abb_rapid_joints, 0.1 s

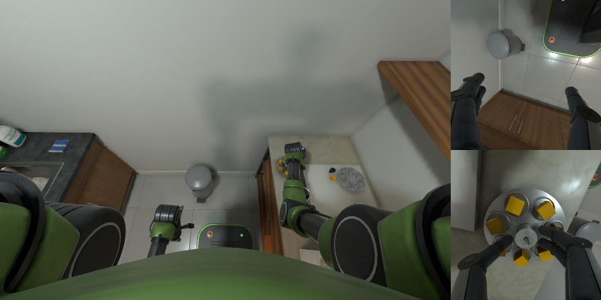R joints 14 11 70 -35 -62 -114, 528 -388 866, -2 4 -100, -35 93 4, 41, tips 0 -30 145, 12 28 147, -12 28 147. L joints -3 -44 125 0 -105 9, 173 231 923, 28 9 -96, -96 -6 -28, 126, tips 0 75 145, 12 -74 147, -12 -74 147. Torso joints 802. Base. Camera 98 1 1791, 50 1 -87, 3 -100 0
T_ROB_R: MoveAbsJ [14.4,10.8,70.1,-34.7,-62.0,-113.7], vmax, fine, tool0;
T_ROB_R: g_MoveTo 40.9;
T_ROB_R: Set_thumb [0.0,-29.6,145.1];
T_ROB_R: Set_index [11.5,28.4,146.7];
T_ROB_R: Set_middle [-11.5,28.4,146.7];
T_ROB_L: MoveAbsJ [-3.0,-44.0,124.8,-0.4,-104.7,8.9], vmax, fine, tool0;
T_ROB_L: g_MoveTo 126.1;
T_ROB_L: Set_thumb [0.0,75.2,145.4];
T_ROB_L: Set_index [11.5,-74.0,146.6];
T_ROB_L: Set_middle [-11.5,-74.0,146.6];
Set_torso [802.5];
Set_base [0.0,0.0,0.0];

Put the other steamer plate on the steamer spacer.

T_ROB_R: MoveAbsJ [14.3,10.6,71.2,-34.5,-62.7,-114.2], vmax, fine, tool0;
T_ROB_R: g_MoveTo 41.6;
T_ROB_R: Set_thumb [0.0,-29.5,145.0];
T_ROB_R: Set_index [11.5,29.4,146.6];
T_ROB_R: Set_middle [-11.5,28.7,146.6];
T_ROB_L: Set_index [11.5,-74.1,146.5];
T_ROB_L: Set_middle [-11.5,-74.1,146.5];
Set_base [0.1,0.0,0.0];
